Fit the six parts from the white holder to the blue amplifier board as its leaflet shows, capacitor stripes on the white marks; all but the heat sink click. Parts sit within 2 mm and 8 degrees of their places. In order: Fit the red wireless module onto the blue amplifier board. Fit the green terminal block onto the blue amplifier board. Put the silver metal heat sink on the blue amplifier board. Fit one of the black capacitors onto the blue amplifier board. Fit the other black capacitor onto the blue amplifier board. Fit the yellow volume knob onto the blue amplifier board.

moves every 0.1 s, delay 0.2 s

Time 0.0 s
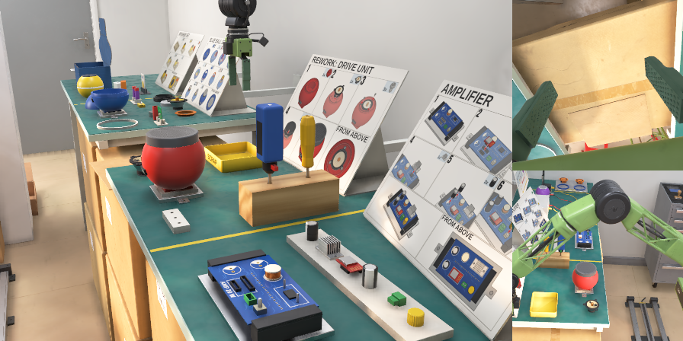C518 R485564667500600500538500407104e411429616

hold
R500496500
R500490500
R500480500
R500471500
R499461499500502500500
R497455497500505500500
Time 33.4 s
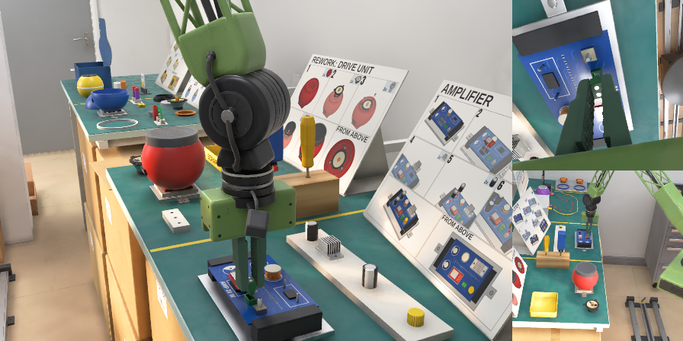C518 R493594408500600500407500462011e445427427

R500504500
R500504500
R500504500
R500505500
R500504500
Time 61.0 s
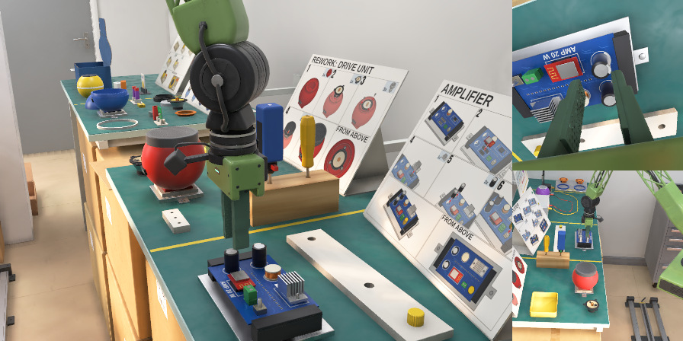C518 R491583428500600500462500592032e441416442

R548491479500484500500
R547494480500482500500
R545498481500482500500
R544503481500481500500
R545504480500481499500
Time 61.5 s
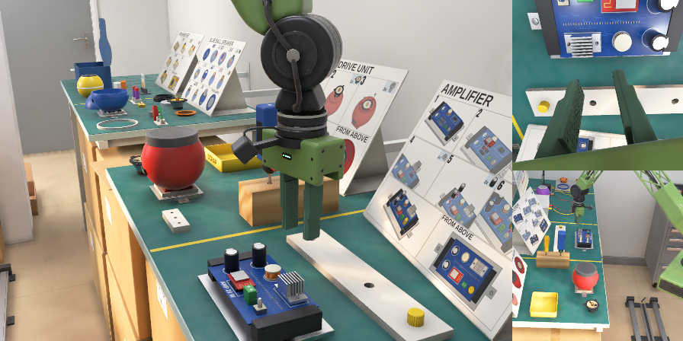C518 R515578416499600500437499577033e447424438

R546508480500482499500
R546512479500483499500
R543518481500486499500
R537522483499490499500
R526525488499494500500
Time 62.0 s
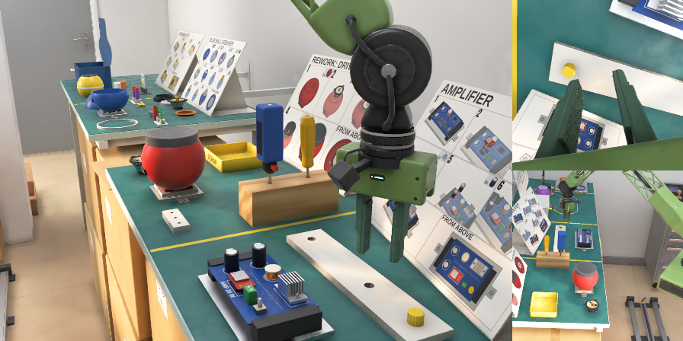C518 R539583405500600501415499553033e457443432

R514525494
R505521498
R501515500
R500510500500500499500
R500505500
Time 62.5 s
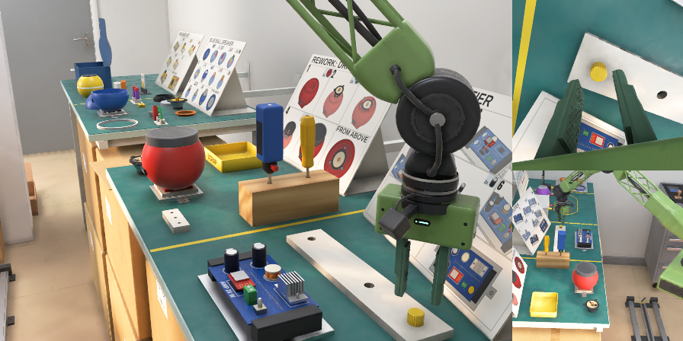C518 R547595401499600500413499548033e464456429

R500502500
hold
hold
hold
R500505501
R500510501
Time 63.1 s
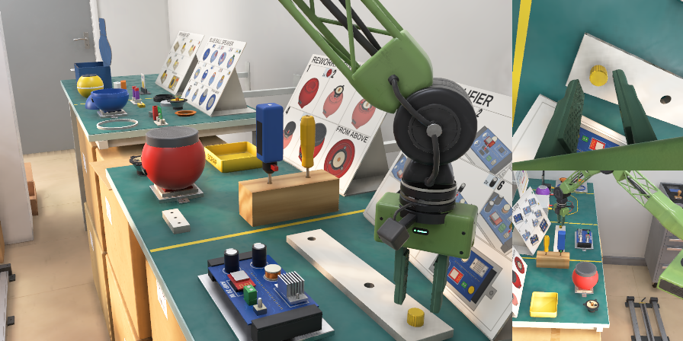C518 R547596401500600500412500548033e464457429

R500512501
R499510500
R500508500
R500506500
R500503500
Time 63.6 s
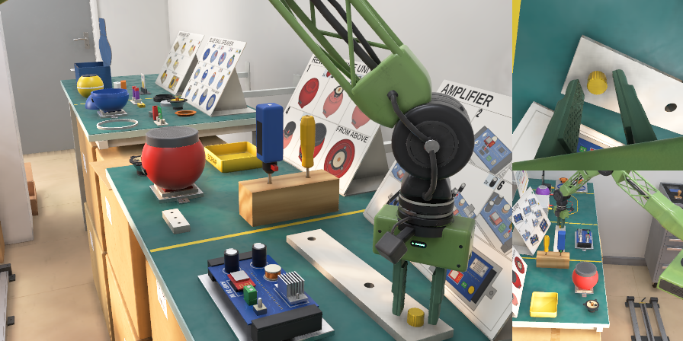C518 R547601402500600500413500548033e466460429

hold
R500500499500500500477
hold
R500500500
hold
hold
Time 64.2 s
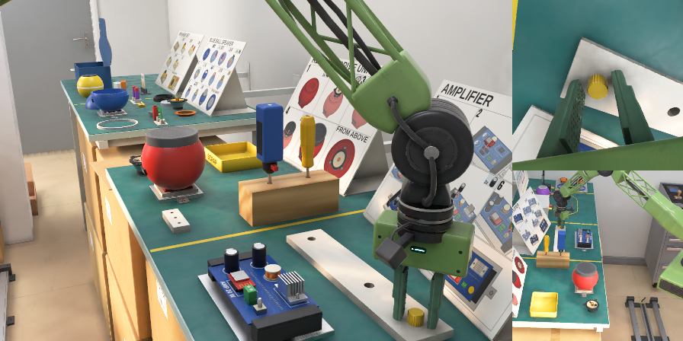C518 R547602402500600500413500548021e466461428

hold
R500499500
R500494500
R498486500500499500500
R490478500500497500500
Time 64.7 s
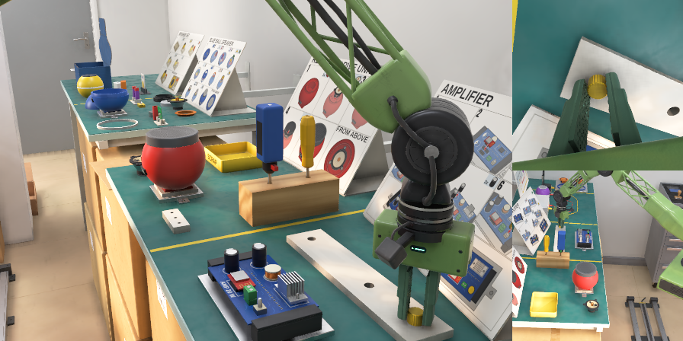C518 R547601402500600500413500548020e465460429

R481474499500494500500
R471476499500489500500
R464480500500485501500
R463485500500483501500
R464489499500482501500
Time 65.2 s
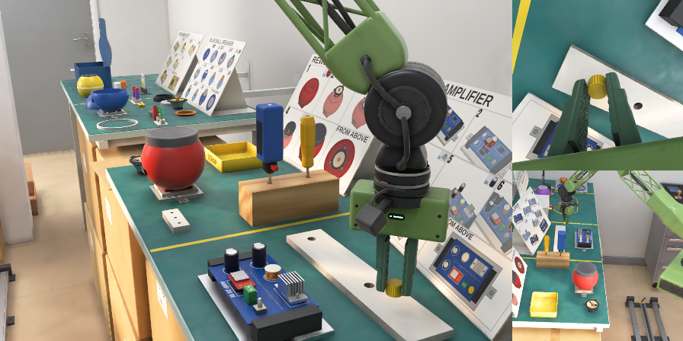C518 R535589402500600500406501534020e457444429

R465493498500483501500
R465495499500483500500
R463497499501482500500
R461498499501483501500
R461500499500486501500
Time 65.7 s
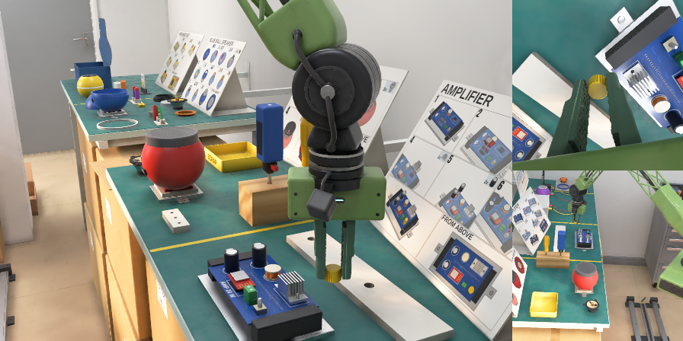C518 R515586402501600500400501501020e448431427

R462503499500488501500
R468506499500492500500
R477508499500496500500
R488509500
R496509500
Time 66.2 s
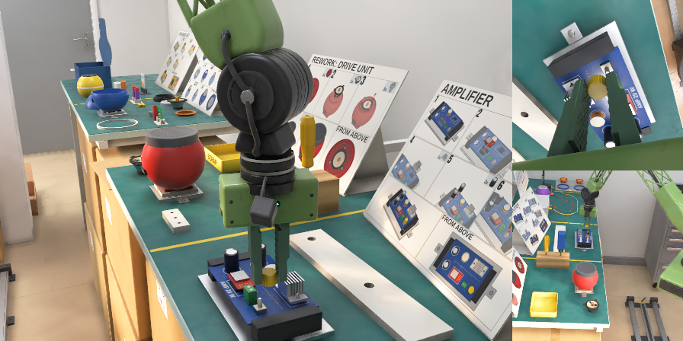C518 R497587402501600500402501482020e442425425

R500506500
R501503500
hold
hold
R500500500
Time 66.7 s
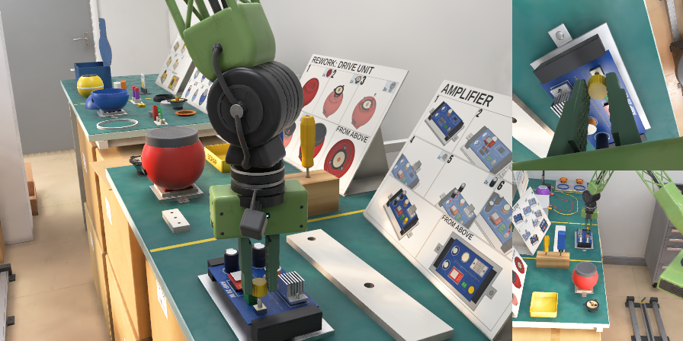C518 R496590402500600500402500482020e443427424

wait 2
R500502499
R501504499
R501505499
R500506500
R500506500
R500506500
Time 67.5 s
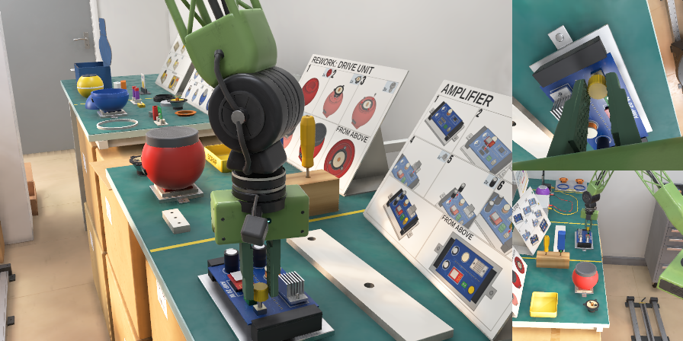C518 R496592401500600500402500482020e444428423

R500506500
R500506500
R500505500
R500504500
R500506500
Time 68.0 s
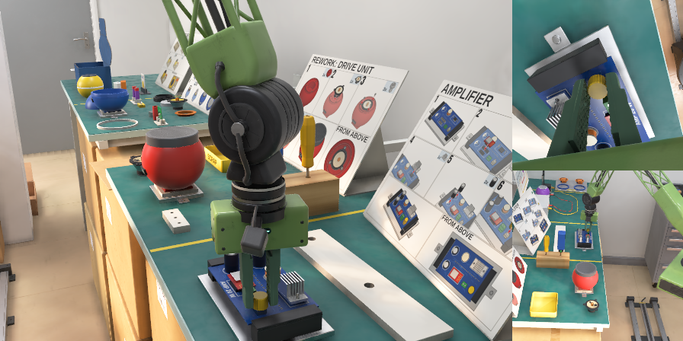C518 R496595401500600500402500482020e446430423

R500507500
R500509500
R500509500
R500510500
R500509500
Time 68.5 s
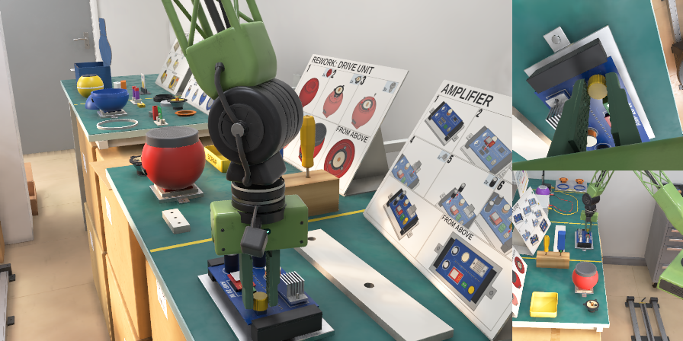C518 R496595401500600500402500482019e446430423

R500506500
R500502500
R500499500
R500497500
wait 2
R500497500500500500510
R500497500500500500509
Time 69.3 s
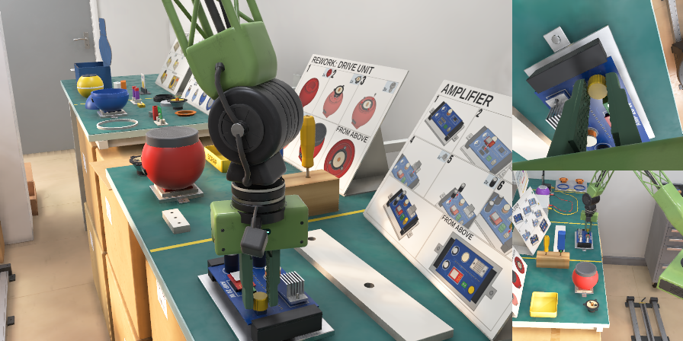C518 R496595401500600500402500482020e446430423

hold
hold
R500497500
R500490500
R499481502
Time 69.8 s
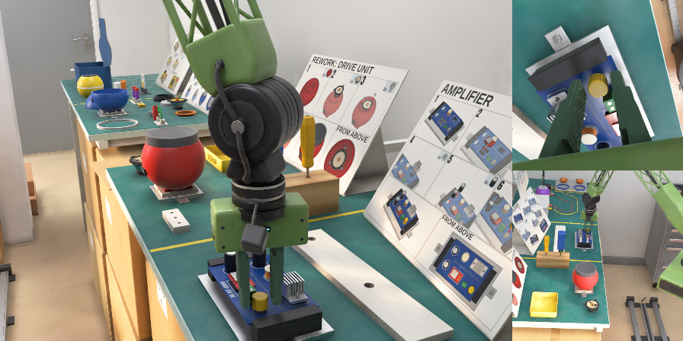C518 R497594401500600500402500482029e445429423

R499472506
R498468516500500500540
R495470530500500500540
R494474541500500500540
R493478545500500500540
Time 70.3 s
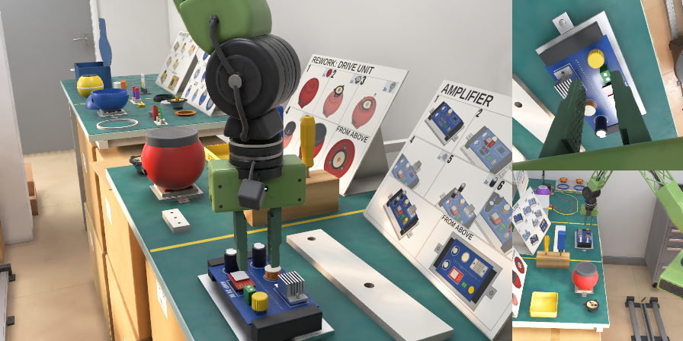C518 R495580409500600500402500482036e439418430

R493482544500500501540
R494485538500500501540
R495487529500500500527
R497488520501500500500
R498491512
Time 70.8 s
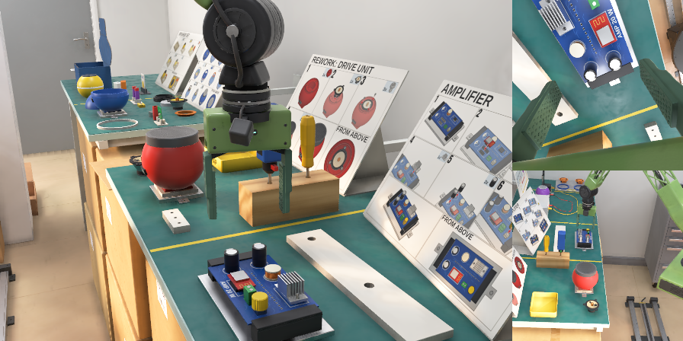C518 R493570430500600499402500482104e435408446

R500494505
R500496501
hold
hold
hold
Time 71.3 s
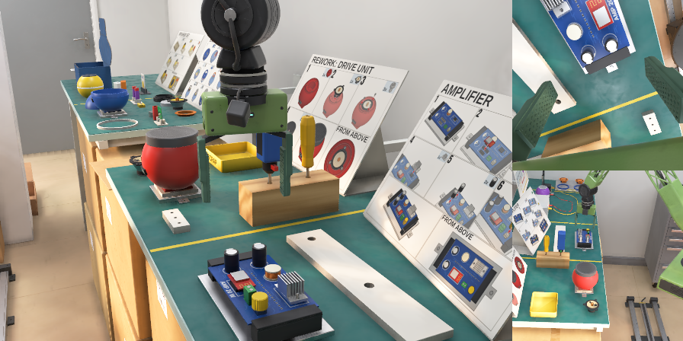C518 R492567433500600500402500482104e433406448

hold
hold
hold
hold
hold
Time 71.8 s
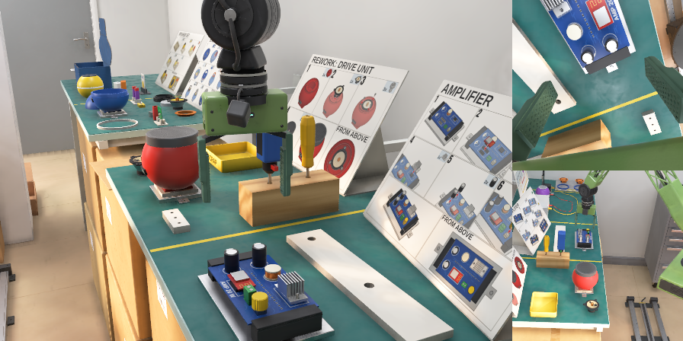C518 R492567433500600500402500482104e433406448

hold
hold
hold
hold
hold
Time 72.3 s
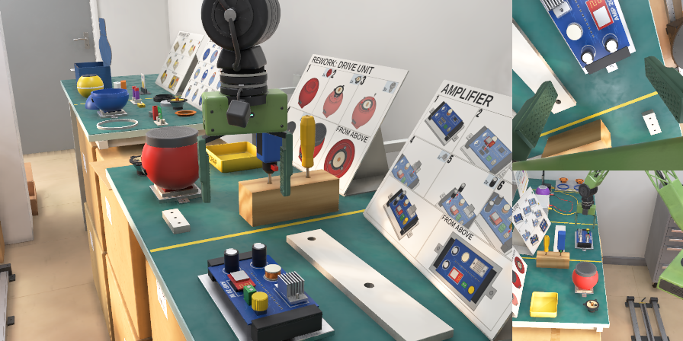C518 R492567433500600500402500482104e433406448

done
